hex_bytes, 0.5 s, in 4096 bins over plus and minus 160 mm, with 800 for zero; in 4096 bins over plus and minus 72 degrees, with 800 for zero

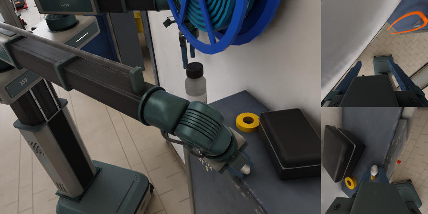R 121 513 383, 42 87 27, -74 49 -45, 25. L 43 544 957, 0 100 0, -39 0 -92, 80. Camera 1755, -9 63 78, 99 14 0

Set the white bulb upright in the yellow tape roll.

80C7E87878867F47FCBE481C7F481B8007FC7FE000
